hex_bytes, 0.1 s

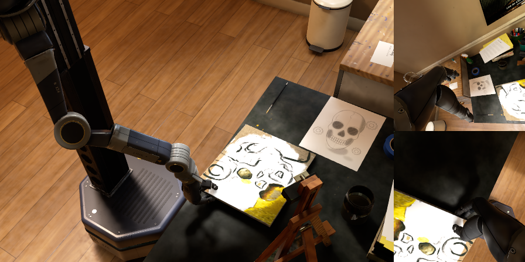R -40 1258 766, 61 66 44, -41 74 -53, 8, tips 17 33 123, 28 58 126, 5 55 125, -10 43 56, -22 42 51. L 196 684 1047, 0 100 0, -97 0 24, 96, tips 15 12 123, 21 -106 124, 4 -106 125, -13 -107 122, -28 -104 102. Camera 2067, -6 78 63, 100 7 0

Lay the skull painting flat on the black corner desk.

7F384983383B80F809FED7FD7F4807800800800800800800800800800800800800800800800800800800000800800800800800800800800800800800800800800800
